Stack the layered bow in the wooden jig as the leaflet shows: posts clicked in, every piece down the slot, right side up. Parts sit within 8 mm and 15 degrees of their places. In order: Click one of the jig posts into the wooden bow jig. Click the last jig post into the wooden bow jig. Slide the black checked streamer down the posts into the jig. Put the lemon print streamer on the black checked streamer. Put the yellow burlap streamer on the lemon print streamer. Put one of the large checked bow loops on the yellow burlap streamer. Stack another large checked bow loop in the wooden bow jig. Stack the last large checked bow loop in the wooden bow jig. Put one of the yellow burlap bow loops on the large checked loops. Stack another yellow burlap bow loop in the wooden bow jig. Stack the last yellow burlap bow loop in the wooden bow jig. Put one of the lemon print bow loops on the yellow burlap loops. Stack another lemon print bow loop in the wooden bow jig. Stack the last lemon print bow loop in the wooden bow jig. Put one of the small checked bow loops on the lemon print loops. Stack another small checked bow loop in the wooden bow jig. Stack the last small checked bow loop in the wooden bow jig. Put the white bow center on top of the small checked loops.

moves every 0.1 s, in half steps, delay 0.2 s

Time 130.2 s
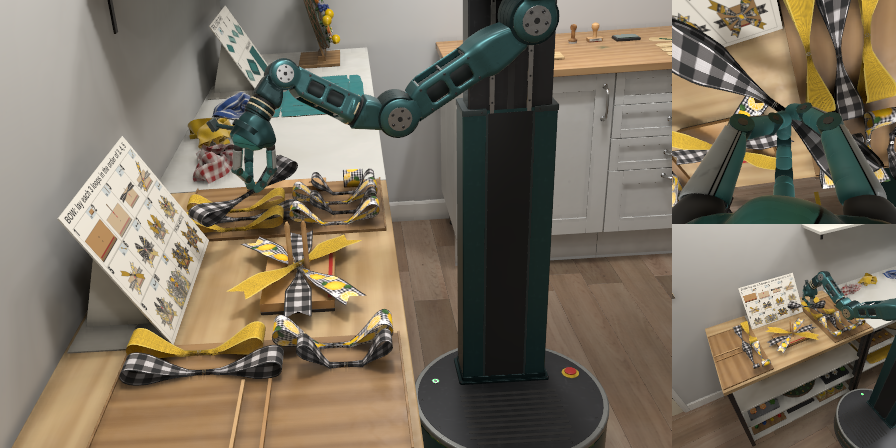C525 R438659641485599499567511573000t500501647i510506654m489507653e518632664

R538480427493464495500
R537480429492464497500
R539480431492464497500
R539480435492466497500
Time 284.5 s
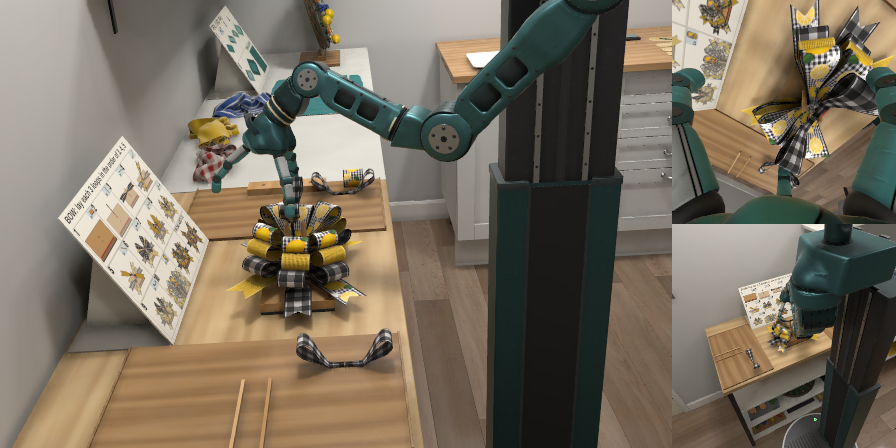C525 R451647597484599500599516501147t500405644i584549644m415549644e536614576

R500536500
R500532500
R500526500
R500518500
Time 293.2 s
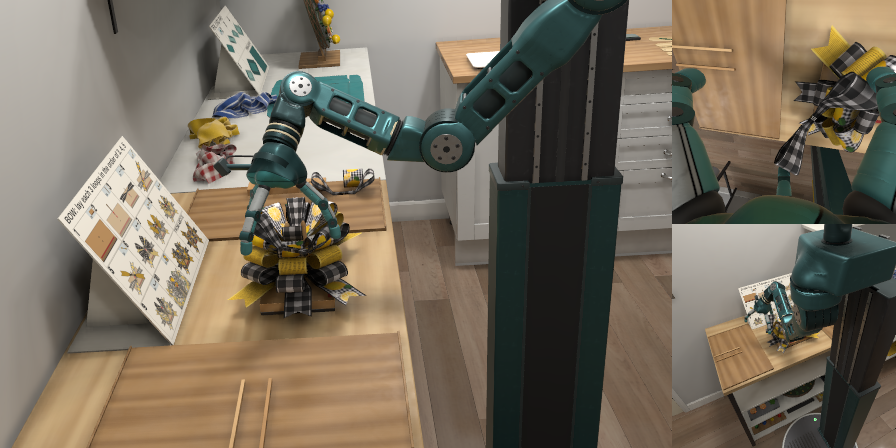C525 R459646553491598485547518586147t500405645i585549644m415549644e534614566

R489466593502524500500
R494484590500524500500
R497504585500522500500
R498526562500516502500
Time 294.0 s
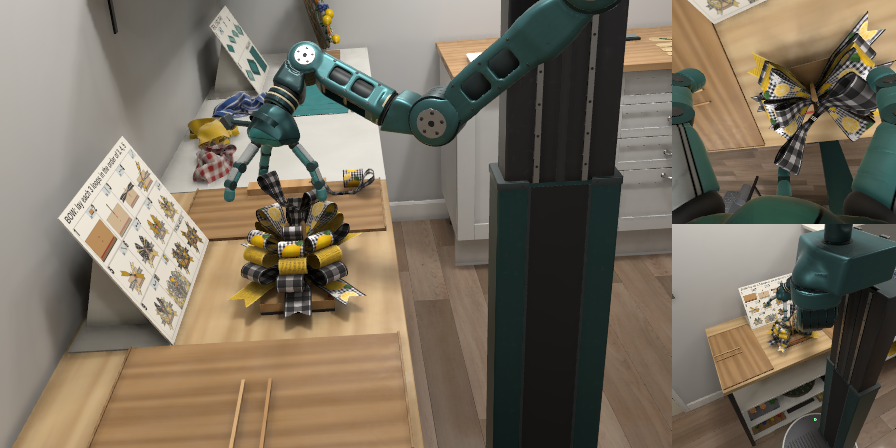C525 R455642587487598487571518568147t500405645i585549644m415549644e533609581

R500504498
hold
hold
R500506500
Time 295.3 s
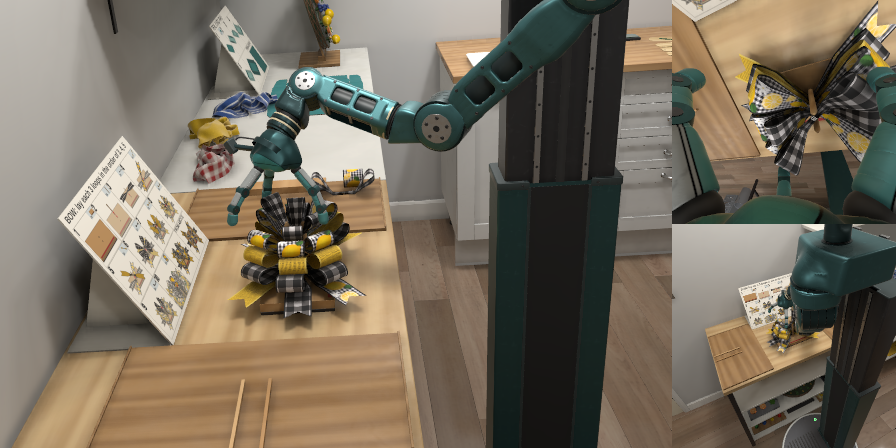C525 R455654587487598488572518567147t500405645i585549644m415549644e535611580

R500504500
hold
hold
hold
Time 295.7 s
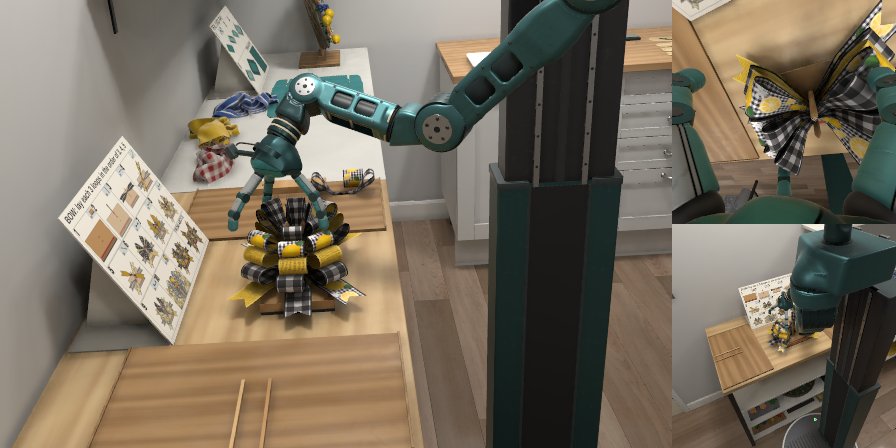C525 R455656587487598488572518567147t500405645i585549644m415549644e535611580

Rt500499500i494497503m506497503
Rt500496498i499499501m501499501
Rt500492495i504502497m496502497
Rt500491494i506503496m494503496
Rt500494496i506503496m494503496
hold
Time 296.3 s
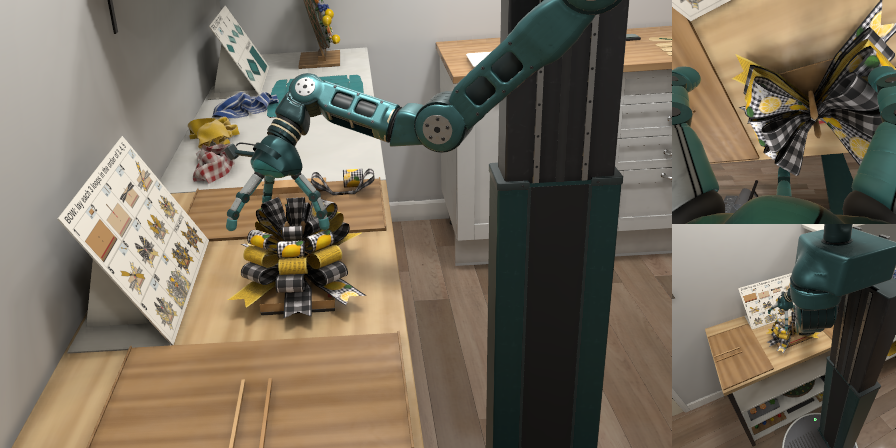C525 R455656587487598488572518567147t500400642i587550643m414550643e535611580

Ri501501499m499501499
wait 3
R500484500
R500468500
R500460500
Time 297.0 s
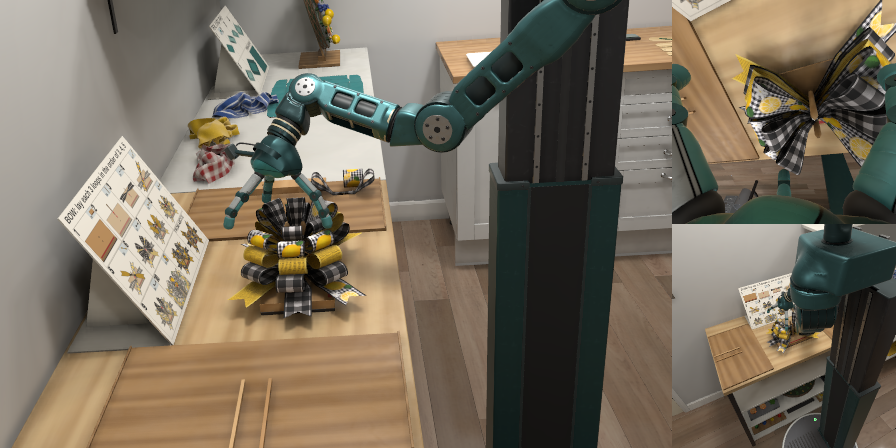C525 R455656587487598488572518567147t500396639i591552640m409552640e535611580

R500464500
R500478500
hold
hold
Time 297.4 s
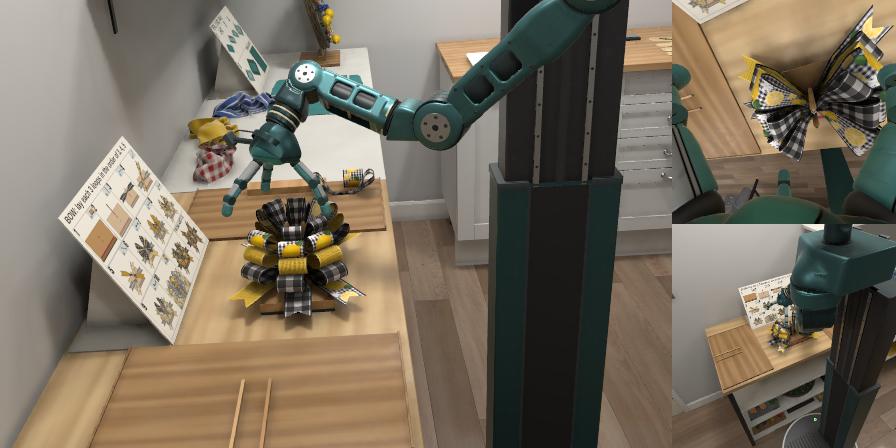C525 R454649587487598488572518567147t500396639i591552640m409552640e534610580

hold
hold
B498500500
B491500500
B481500501
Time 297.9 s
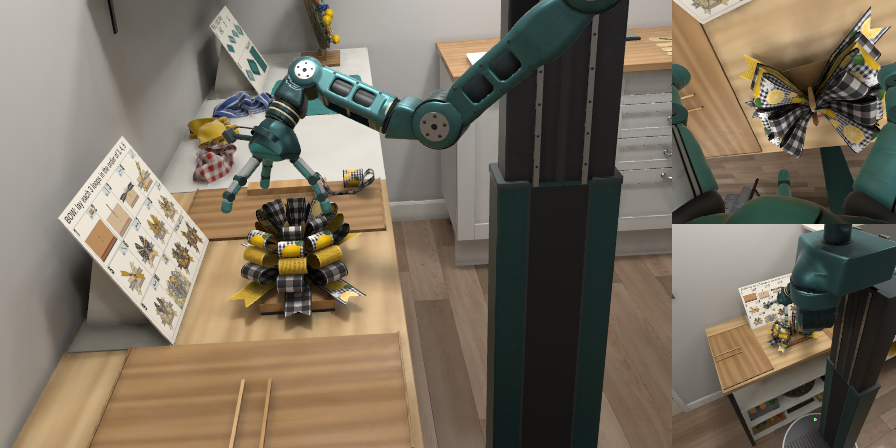C525 R455648587487598488572518567147t500396639i591552640m409552640e534610580

B470500502
B460500502
B451500502
B444500502
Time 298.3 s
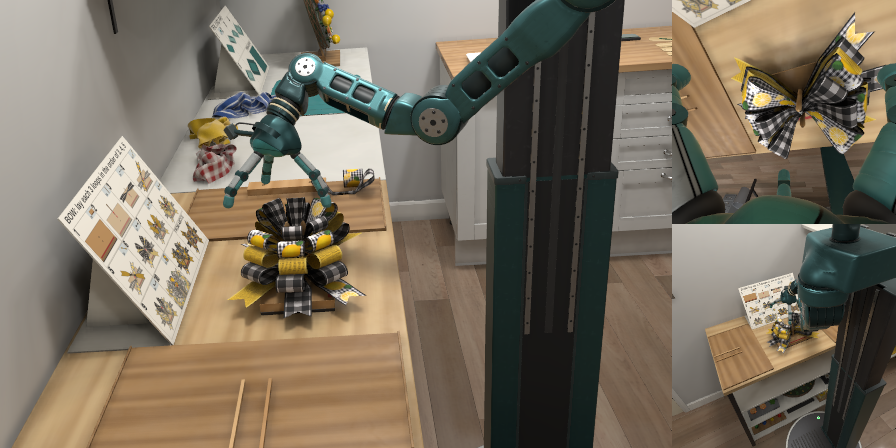C525 R455648595487598489571517568147t500396639i591552640m409552640e534610587

B439500503
B435500503
B432500504
B430500504
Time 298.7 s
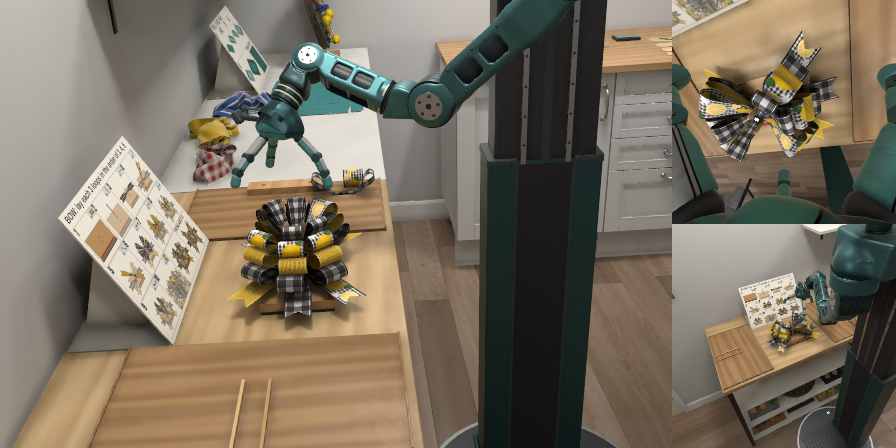C525 R455648620487598488571518568147t500396639i591552640m409552640e534610610

B430500504
B433500503
B436500503
B442500503
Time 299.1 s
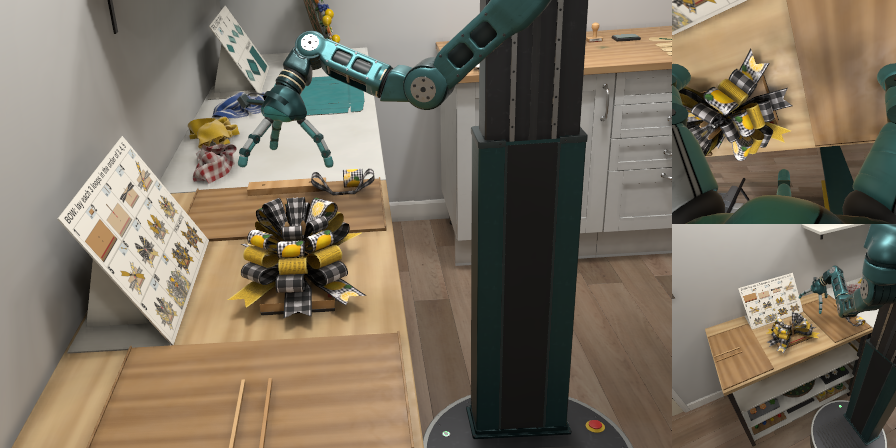C525 R455648648487598488570518569147t500396639i591552640m409552640e534610639

B448500503
B456500502
B466500501
B476500501
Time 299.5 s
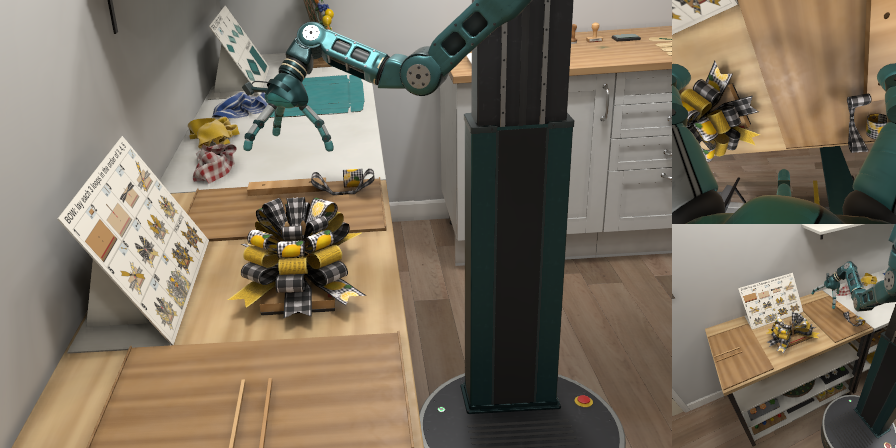C525 R455648671487598487570518569147t500396639i591552640m409552640e534610664

B486500501
hold
hold
hold
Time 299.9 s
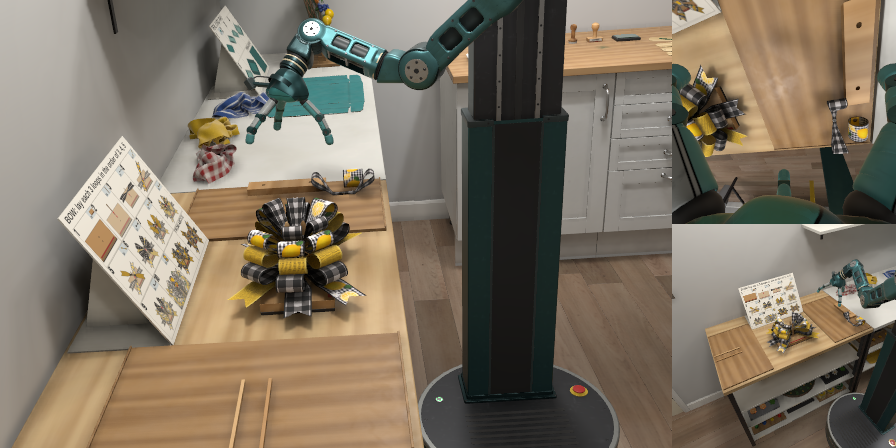C525 R455648680487598487570518570147t500396639i591552640m409552640e534610675

hold
hold
R498504516510494504500
R493510529523486510500
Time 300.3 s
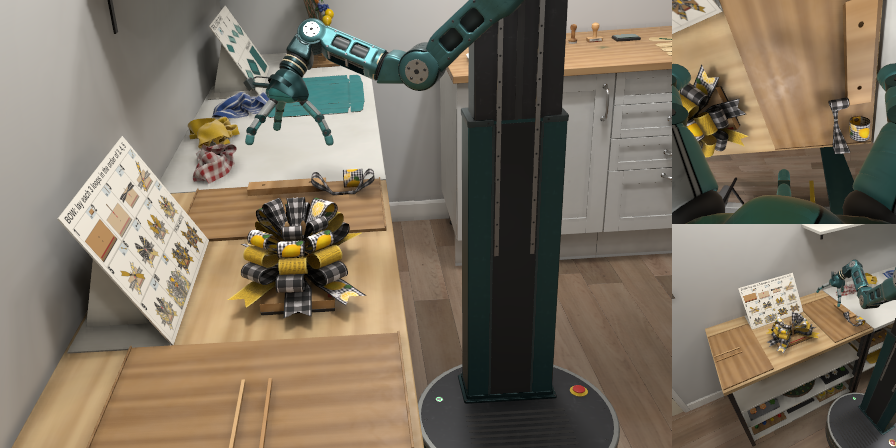C525 R455648679487598488570518570147t500396639i591552640m409552640e534610675

R489516547540474516500
R484518560552466518500t500497497i503502498m497502498
R482514566560460519500t500496496i504502497m496502497
R482508566562456518500i504502498
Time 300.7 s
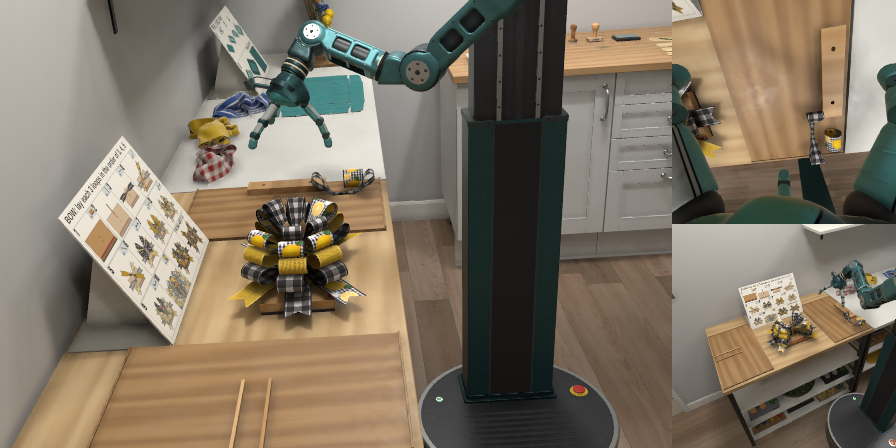C525 R453651687479598506558507581147t500396639i591552640m409552640e535610674

R481500560560452516500
R480496551561450512500
R481492542560448507500
R481490533558448505500
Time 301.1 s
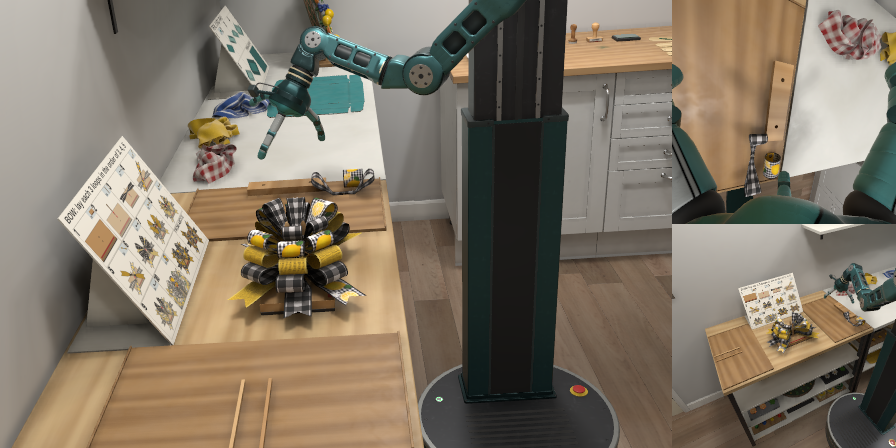C525 R448652702460584537530474592147t500392635i595555637m407554638e536612673

R482490527556446503500
R484490522557444499500
R488490514555444497500
R489494506554444494500
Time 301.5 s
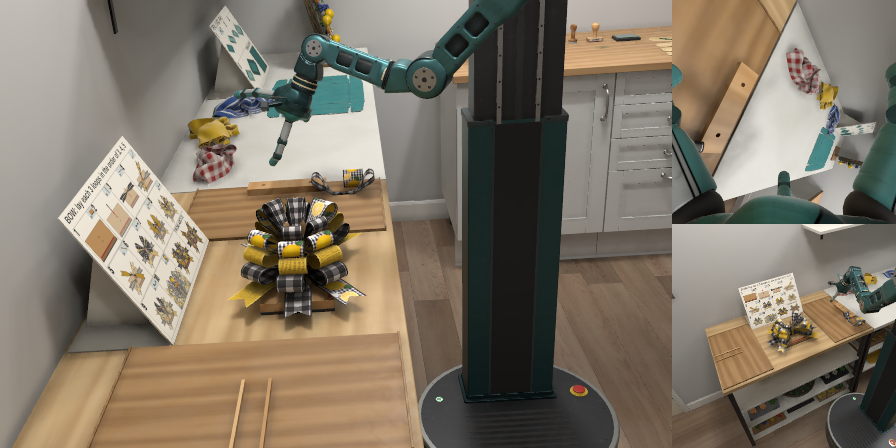C525 R444649709440564548496437578147t500392635i595555637m407554638e538614672

R494498501552442490500
R497502495551442486500
R501506492549442481500
R504512486548442479500
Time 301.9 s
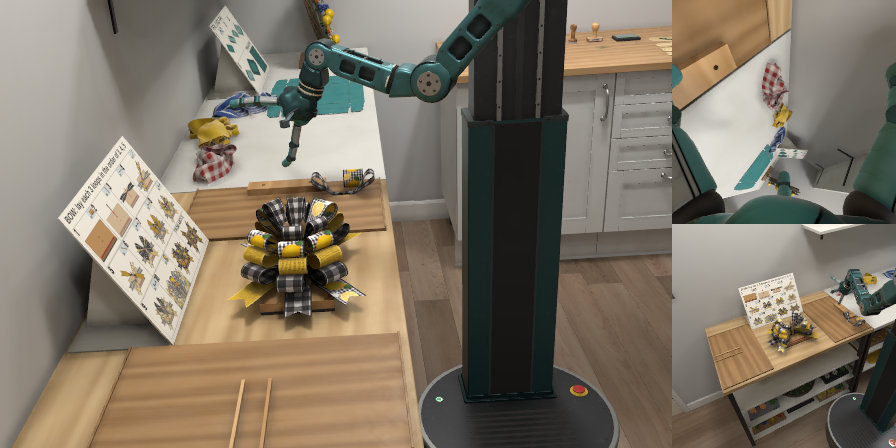C525 R441648710424550541466415540147t500392635i595555637m407554638e540616671

R510518485546442475500
R516522486545442473500
R524526488543442470500
R530530489542442466500
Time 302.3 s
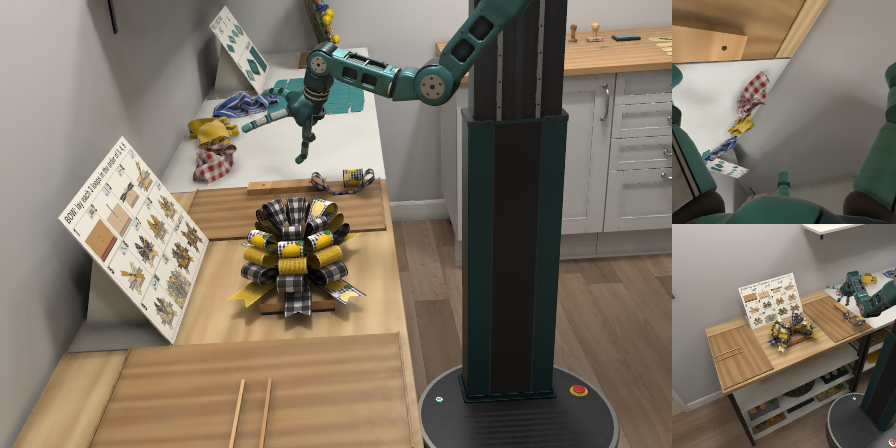C525 R443651707418551524445417490147t500392635i595555637m407554638e542617670

R536534489540444462500
R542534492539444460500
R549534498537446457500
R556534503535446455500
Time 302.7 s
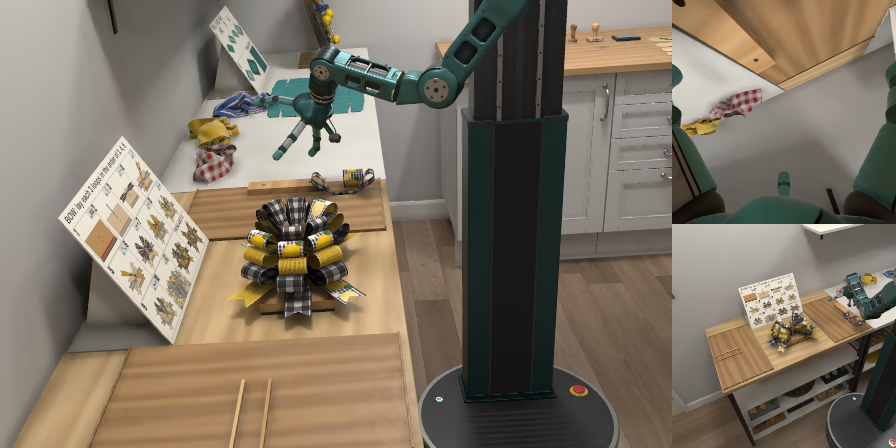C525 R450658705426567508442442443147t500392635i595555637m407554638e543619669

R564532508534448453500
R569528515532450448500
R574522520531452446500
R576518522529454444500
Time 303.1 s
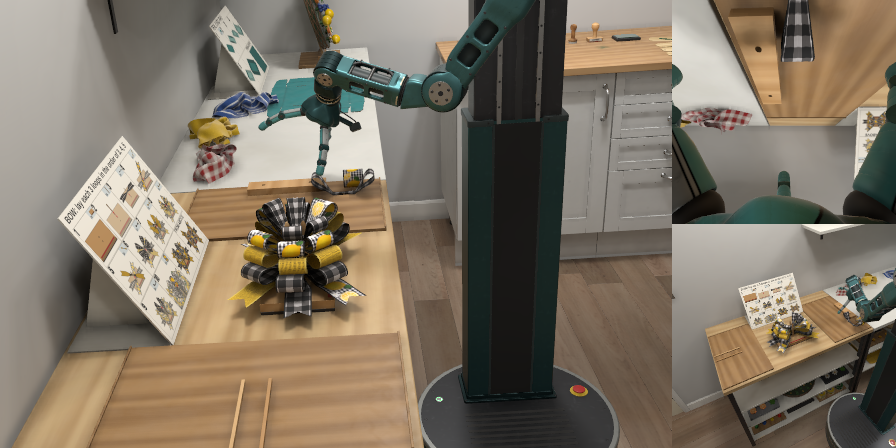C525 R463665706450587503458479412147t500392635i595555637m407554638e546620667

R575510526527458444500
R569504525522462449500
R551500520516474462500
R532498515510486475500
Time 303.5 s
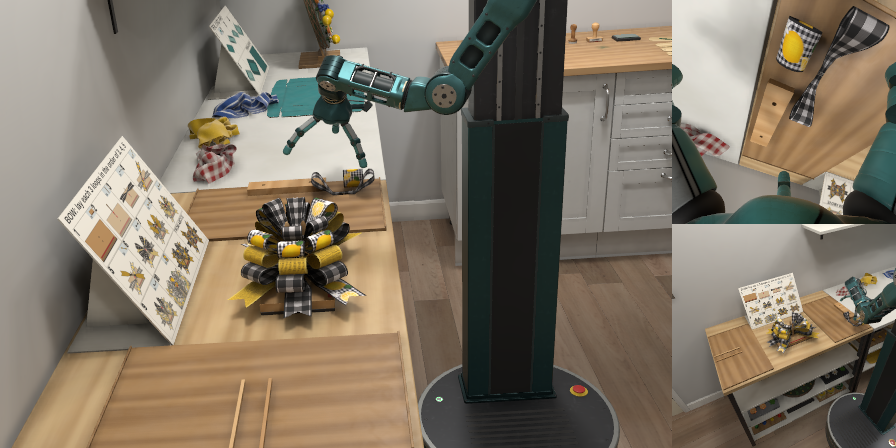C525 R480669711486598512487510401147t500392635i595555637m407554638e547622666

R515498506504494488500
hold
R500500500500500500500
hold
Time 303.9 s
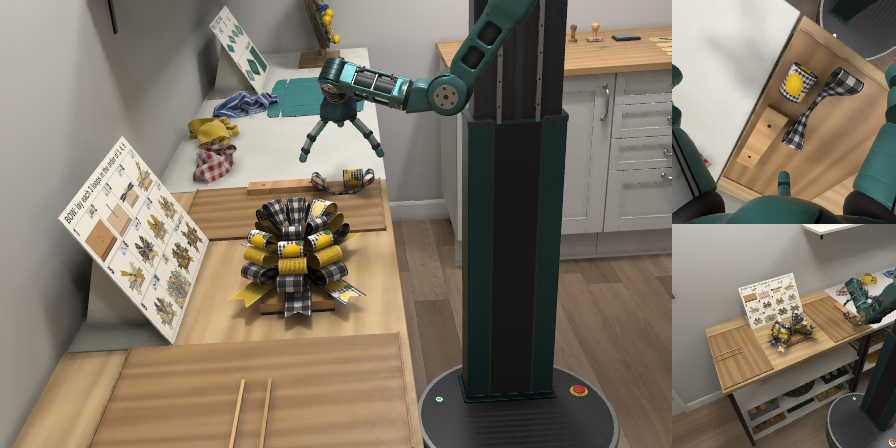C525 R486668714500599517500517401147t500392635i595555637m407554638e548622666

R500504500
R500520498
R500538498
R500550498
R500552500t500503503i497498502m503498502
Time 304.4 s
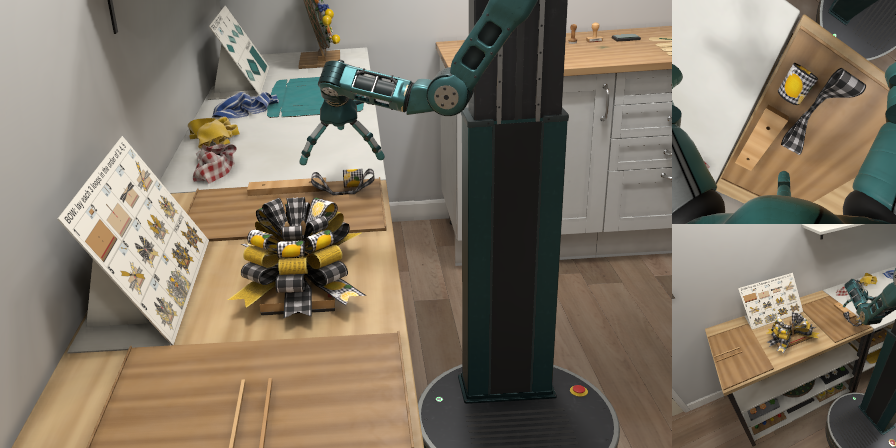C525 R486671714500599517500517401147t500392635i595555637m407554638e548622666

R500538500t500509508i492495505m508495506
R500520500t500512510i489494507m511494508
R500508500t500511509i490494507m510494508
Rt500511507i492495506
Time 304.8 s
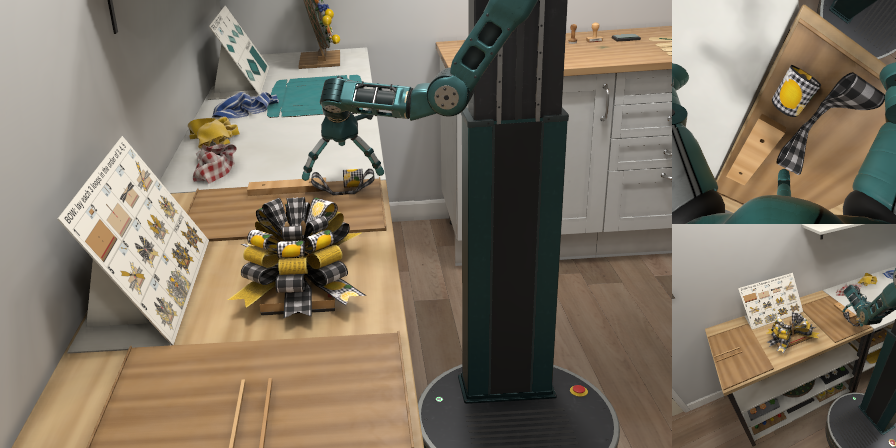C525 R486680714500599517500517401147t500397640i590552640m411551641e548622666

Rt500498498i496498502m503498502
Rt500499498i492496504m507496503
Rm508495503
hold
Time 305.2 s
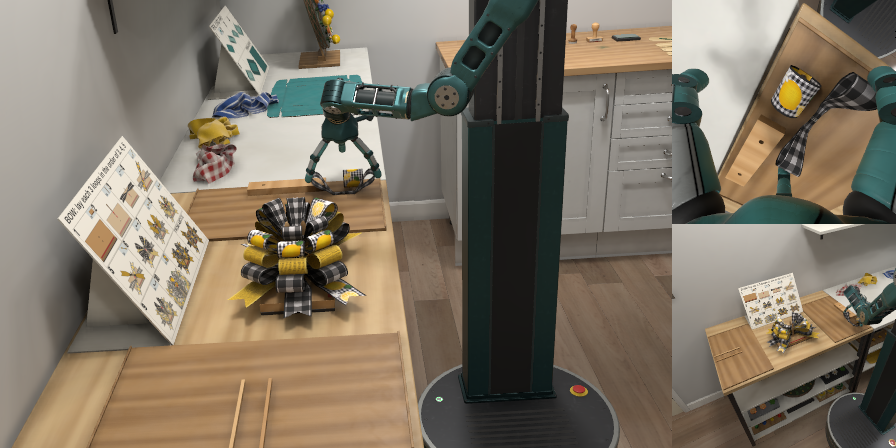C525 R486681714500599517500517401147t500405646i585549644m416549645e548622666

hold
hold
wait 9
R500492500
R500482500
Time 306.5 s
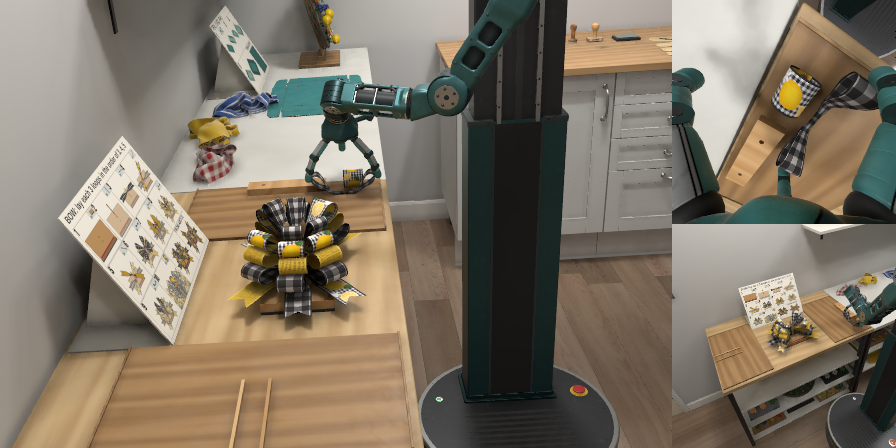C525 R486681714500599517500517401147t500404644i586549643m416548644e548622666

R500466500
R498456498
R489450490502498500500
R479450479500494500500
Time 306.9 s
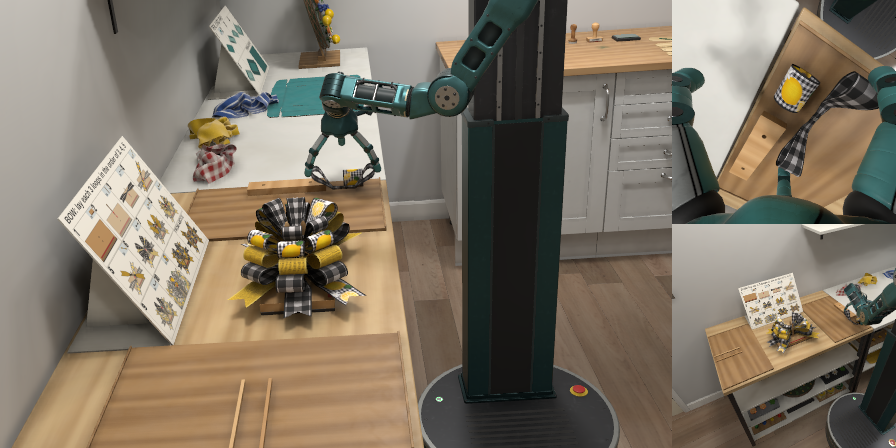C525 R486676714500599517499517401147t500404644i586549643m416548645e549623666

R464456460500488498500
R448466443500484498500
R442470428500482500500
R441470422500480500500
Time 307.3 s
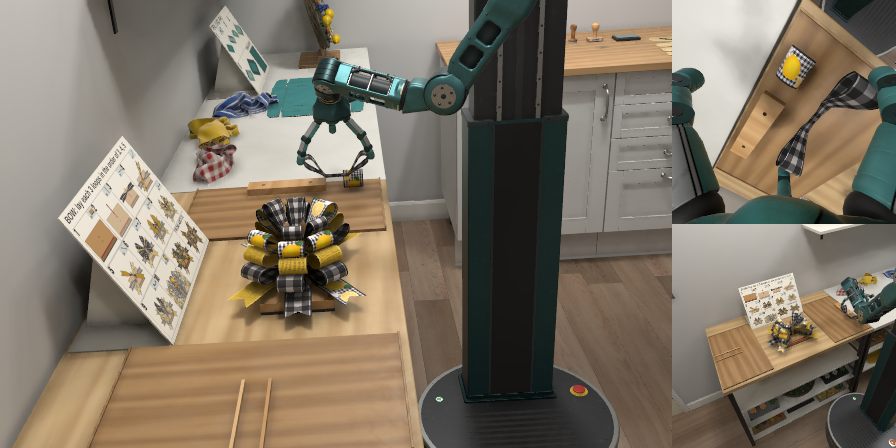C525 R480666708499598518506518402147t500404644i586549643m416548645e546621664

R446470419500478500500
R448470417500480500500
R453470414498480500500
R455470412498480500500
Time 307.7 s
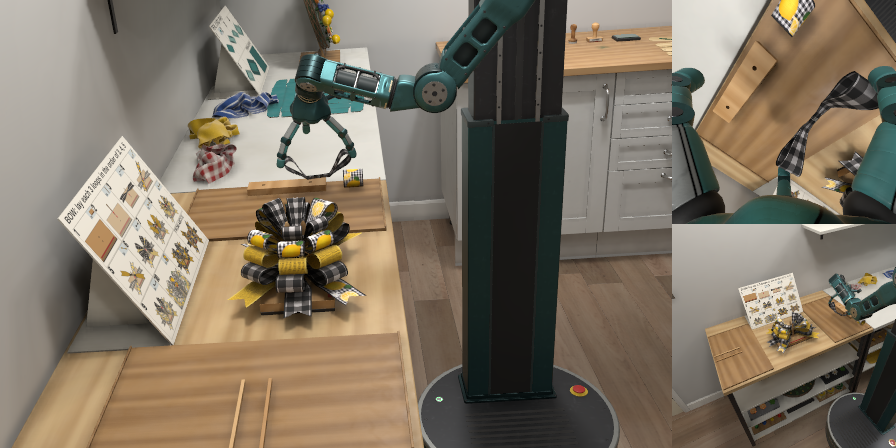C525 R468660691497598518520518404147t500404644i586549643m416548645e539617658

R459470411500480500500
R466470410500480500500
R470468408500480500500
R472468407498480500500
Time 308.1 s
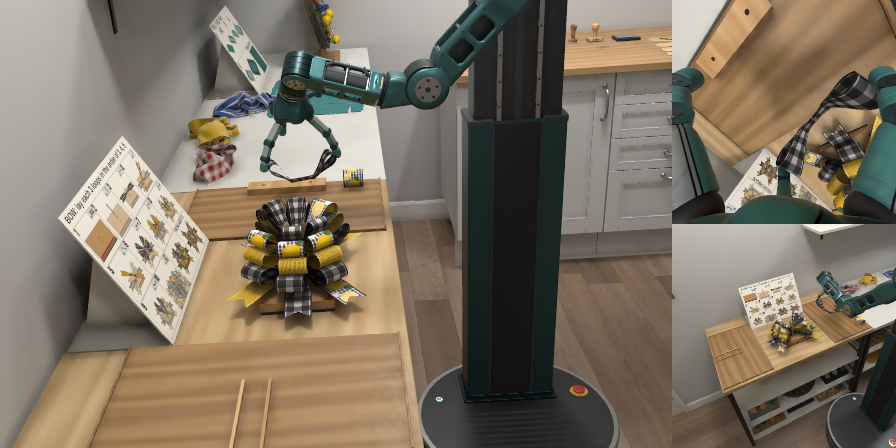C525 R459654672495598517534518408147t500404644i586549643m416548645e533613650

R476470405498482500500
R481468404500482500500
R487468403500480500500
R491468403500480500500
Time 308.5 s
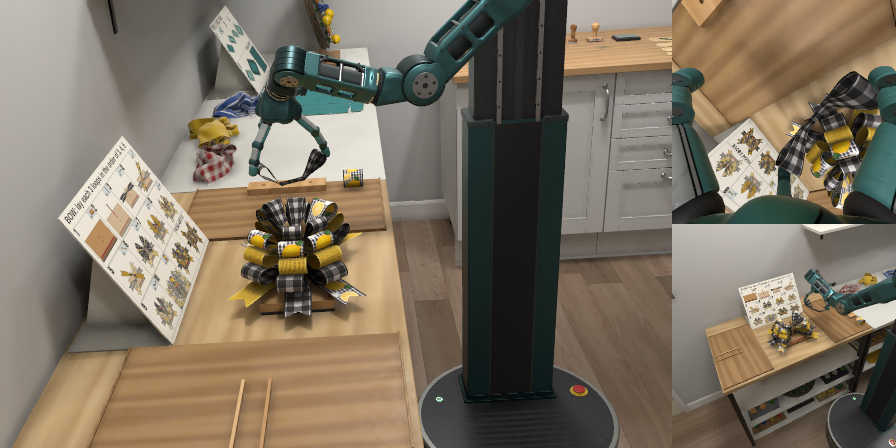C525 R453647652493598516547518413147t500404644i586549643m416548645e529608641

R493468402498482500500
R497468402498482500500
R501470403500480500500
R507478404500480500500
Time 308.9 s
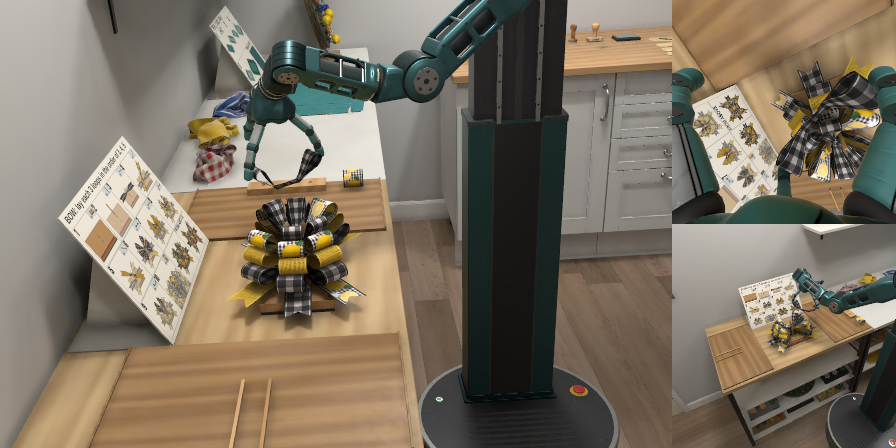C525 R451640631491598515558517421147t500404644i586549643m416548645e528603631

R510498410498482500500
R511516417498484500500
R509534441500488500500
R508542463500494500500
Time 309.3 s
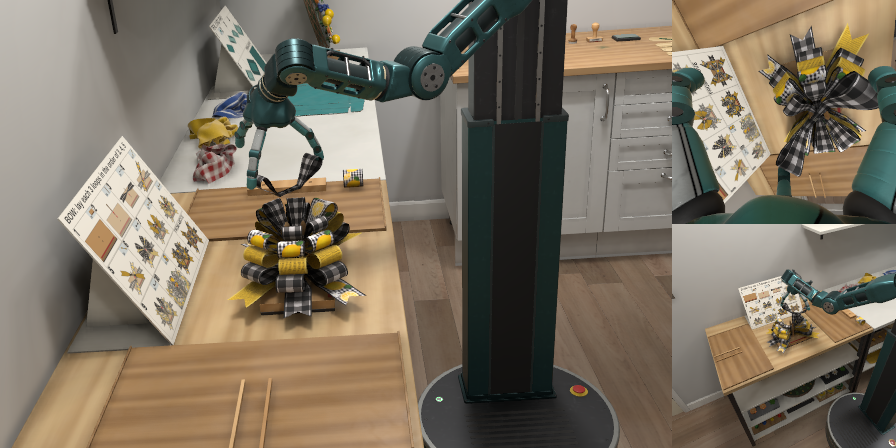C525 R453638611489598513569517430147t500404644i586549643m416548645e528599621

R502538484
R501524496
R500512502
hold
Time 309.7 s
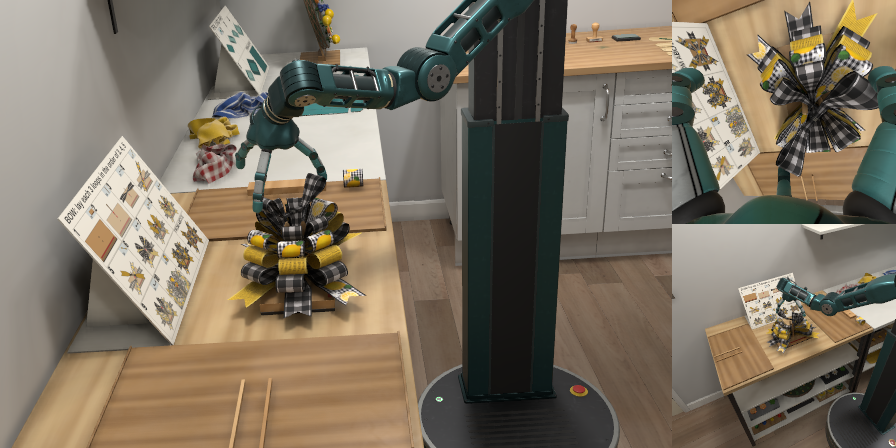C525 R454645604489598513572517433147t500404644i586549643m416548645e530599617

hold
hold
R500506500498498500500
R500514500
R500522500
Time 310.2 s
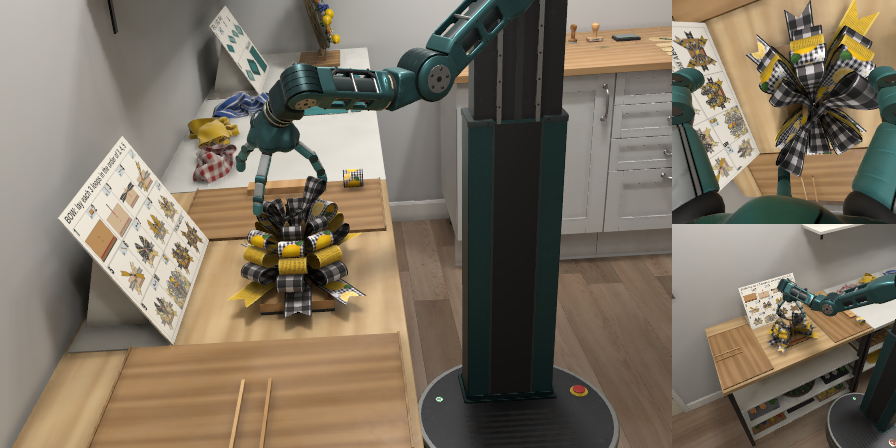C525 R454646604488598513572517433147t500404644i586549643m416548645e530599617

R500528500
R500528500
R500526500
R500518500
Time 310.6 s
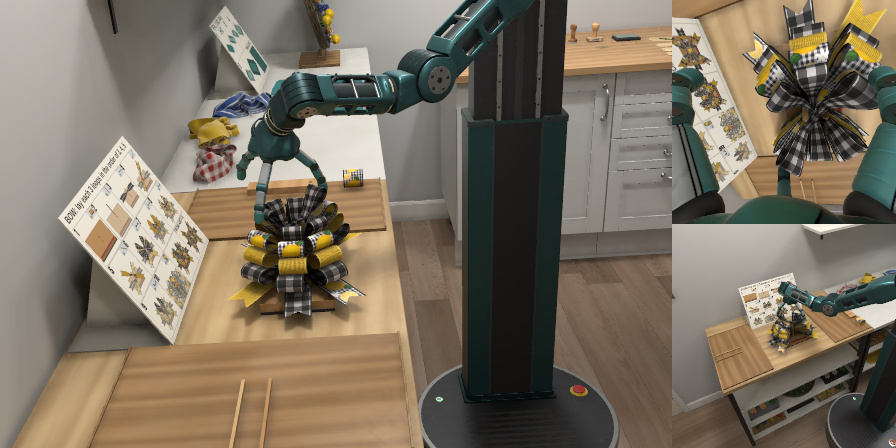C525 R454651604489599512572517433147t500404644i586549643m416548645e531600618

R500510500
R500504500
hold
hold
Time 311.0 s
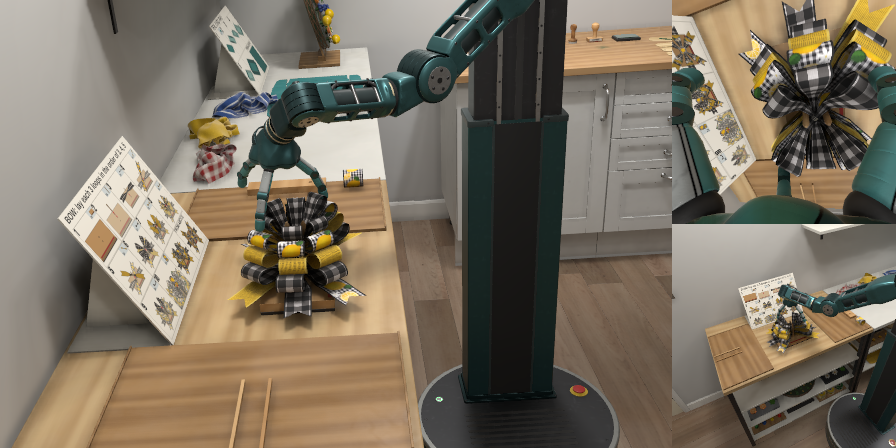C525 R454655604489599512572517433147t500404644i586549643m416548645e531600618

hold
Rt500498499i495497503m505497503
Rt500495497i499500500m499501499
Rt500492495i504502497m494503496
Rt500493495i505503496m493504495
Ri505503496m494504495
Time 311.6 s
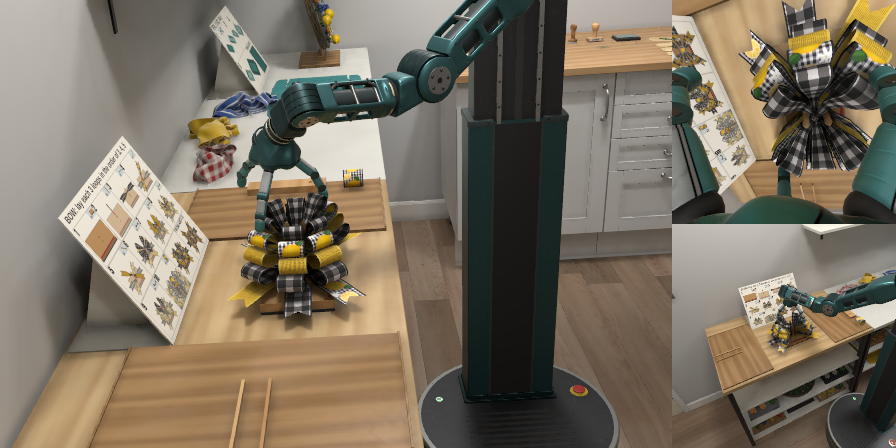C525 R454655604489599512572517433147t500401643i586550643m415549644e531600618

Ri503502498m497502498
Ri501500500
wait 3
R499482504498502498500
R500466514498504500500
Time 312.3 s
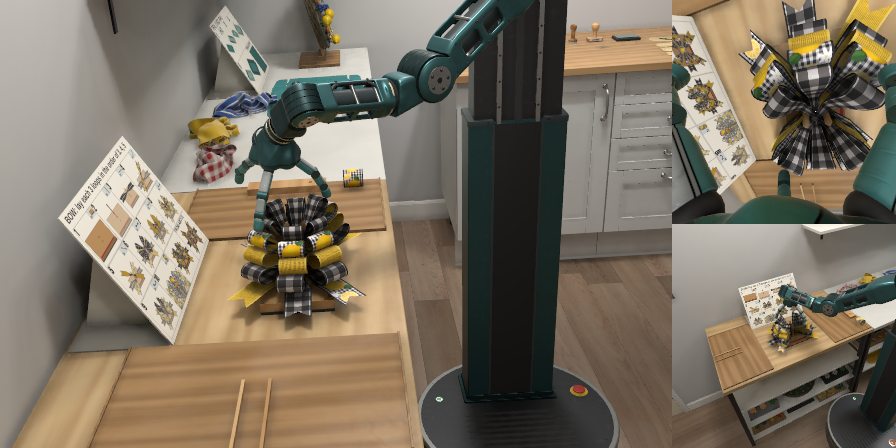C525 R454655604489599512572517433147t500396638i591552640m409553639e531600618

R495468544498512500500
R492484574496522499500t500502502i498499501m502499501
R490502602492530501500t500508507i493496505m507496505
R493518620490534500500t500511509i490494507m510494507
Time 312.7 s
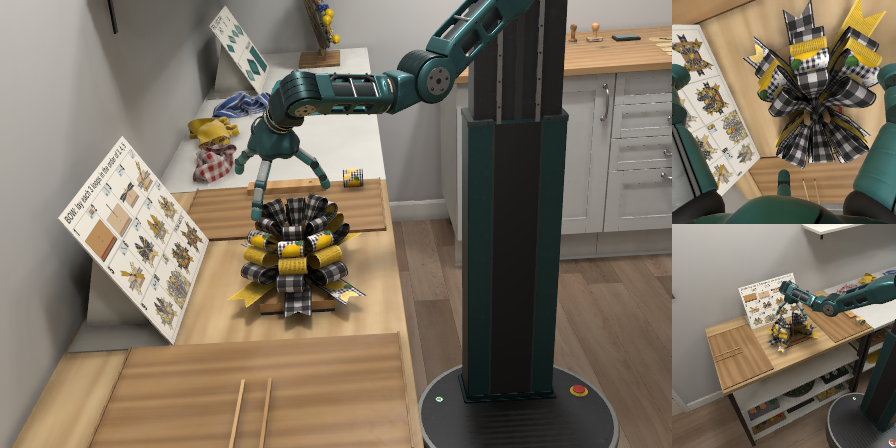C525 R453650608489599511570516430147t500396639i591552640m409553640e530601620

R500524628492538501500t500512508i491495507m509495507
R506524627491538503500t500511507i490494507m510494507
R515524626491538503500t500510506i490494507m510494507
R521524625491538503500t500507504i490494505m510494505
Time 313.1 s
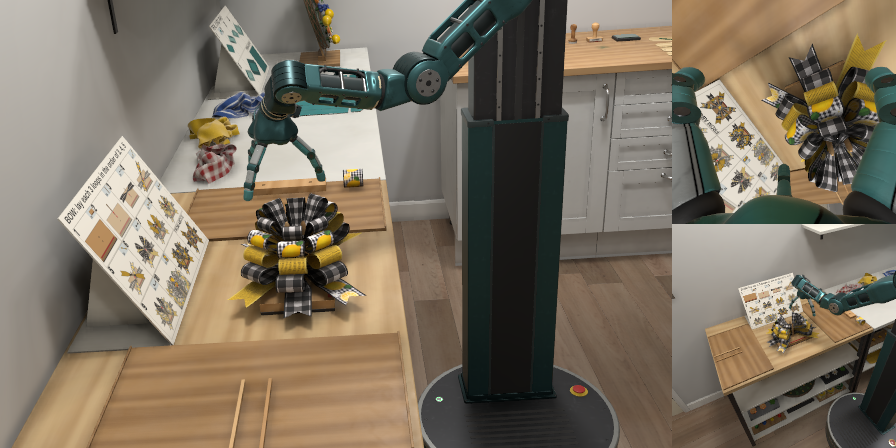C525 R452652632491599507550511414147t500406647i583548646m417548645e529605632

R526522621493538503500t500507502i490494503m510494503
R531522622493540503500t500507500i491495501m509495501
R540522620491540503500t500506500i490494501m510494501
R546520619491540503500t500505500i490494500m511494500
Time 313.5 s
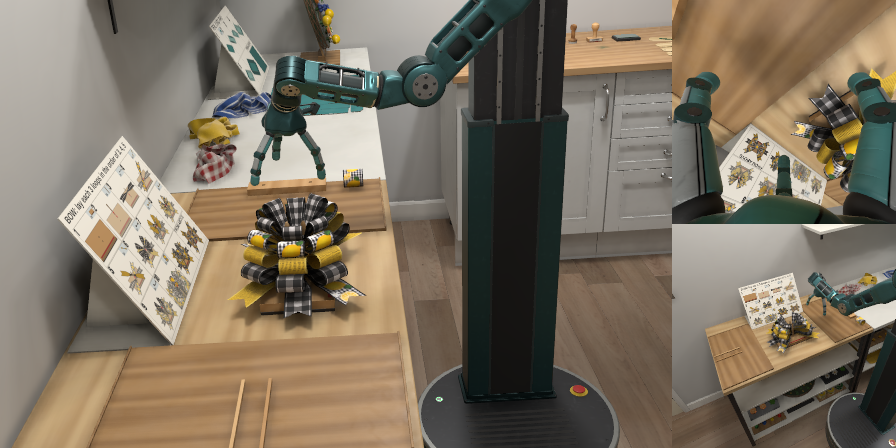C525 R456657658490599503524506403147t500416653i571541652m428541652e531610646

R553518616493540503500t500506500i490494500m511494500
R560520611493540503500t500509500i491495500m510494500
R566520608493542505500t500509500i490494500m511494500
R571524604495542505500t500509500i490494500m511494500
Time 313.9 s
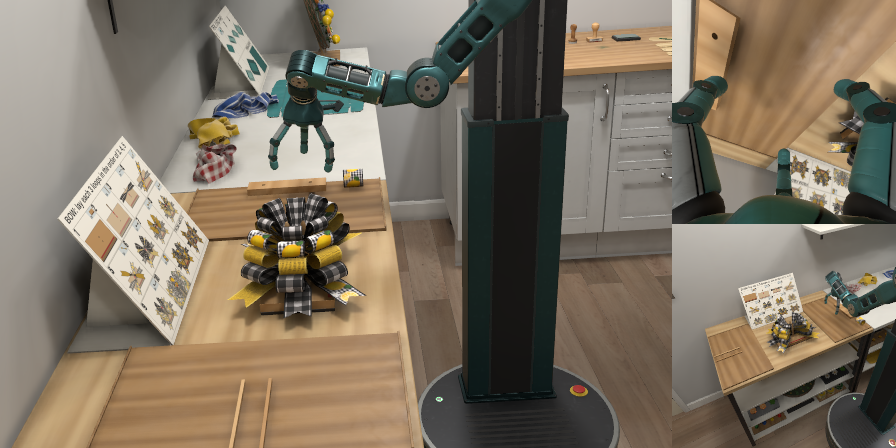C525 R465662683489599500495499400124t500424653i559534653m441534652e536615658

R574540595495540505500t500508500i490494500m510494500
R572552584495536503500t500509500i490494500m510494500
R555542561497528504500t500509500i490494500m510494500
R535522536498518502500t500509500i490494500m509495500
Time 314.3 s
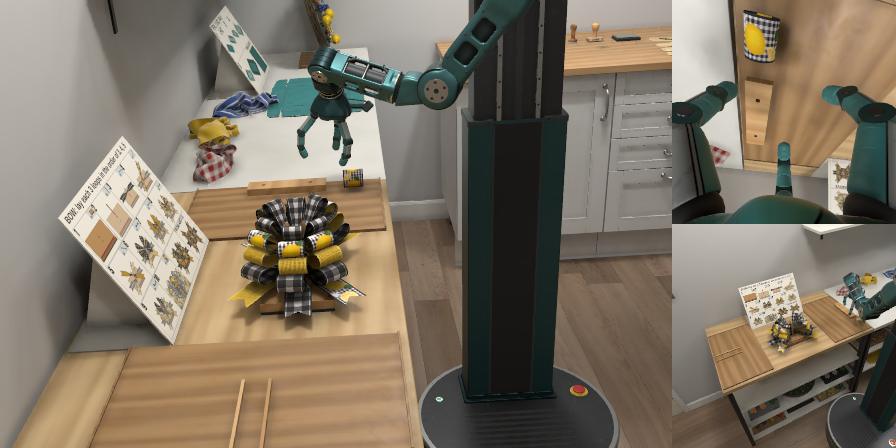C525 R480668705484599499465494407099t500436653i548527653m453527652e544619668

R516508515500508500500t500509500i496497500m504498500
Rt500509500i496498500m503498500
Rt500511500
Rt500501500
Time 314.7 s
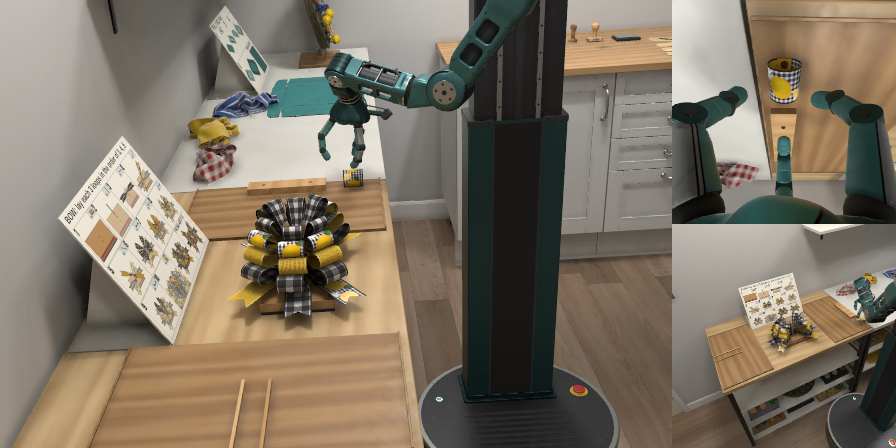C525 R488674715482598499452491413076t500447653i537521653m463521652e549622671

Rt500503499i493496498m507496499
R500502500t500503500i499500500m501500500
R502518500500502500500t500505500
R502538498t500505500
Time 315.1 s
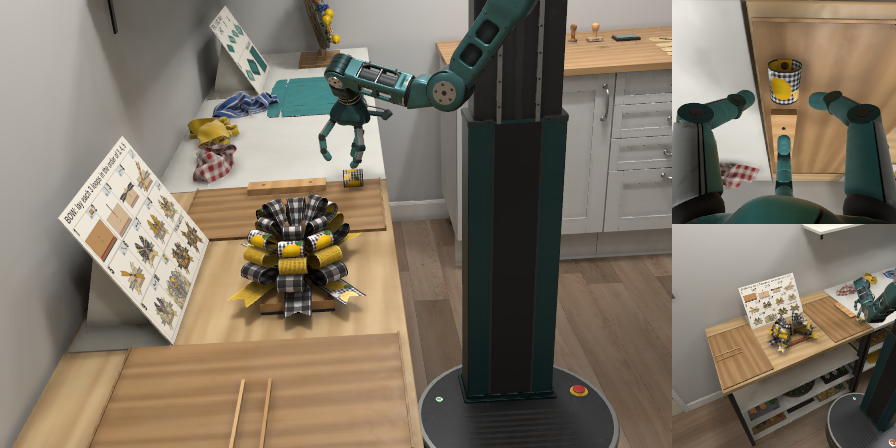C525 R488674715483598500452491413068t500453653i535520653m465520652e549622671

R502550498500504500500
R502552498t500503500i497498500m502499500
R502538500t500507500i492495500m508496500
R500520500t500512500i489494500m510494500
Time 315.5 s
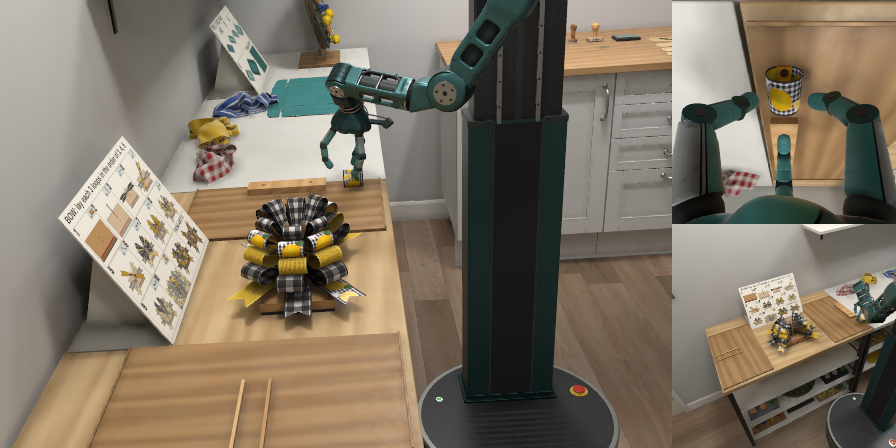C525 R488681714483599500450491414064t500459652i534520653m465520652e549622671

R500506500t500512500i490494500m510494500
Rt500505500i495497500m504497500
Rt500502499i497498499
Rt500505498i493496497m503498498
